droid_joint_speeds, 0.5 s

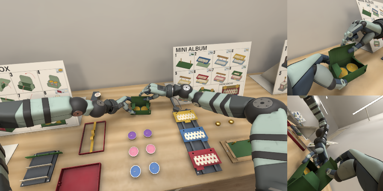R joints 99 30 47 78 -42 -36 -78, 551 3 84, 10 75 -66, 1 66 75, 9, tips 18 25 104, 13 56 105, 5 36 57, -8 35 51. L joints 107 46 58 115 15 17 -16, 526 50 27, -1 -70 -72, -100 1 0, 47, tips 14 -10 105, 20 -70 106, 5 -69 105, -8 -36 47. Torso joints 591. Base. Head 0 46. Camera 135 0 525, 69 0 -72, 0 -100 0

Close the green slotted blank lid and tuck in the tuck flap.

[0.03, 0.01, -0.01, 0.04, 0.05, 0.05, 0.06, 0.85, -0.001, -0.004, 0.002, 0.001, 0.002, 0.000, 0.000, 0.000, 0.006, 0.000, -0.002, 0.003, 0.00, 0.00, 0.00, 0.00, 0.00, 0.00, 0.00, 0.60, 0.000, 0.000, 0.000, 0.000, 0.000, 0.000, 0.000, 0.000, 0.000, 0.000, 0.000, 0.000, 0.000, 0.000, 0.000, 0.000, 0.00, 0.00]
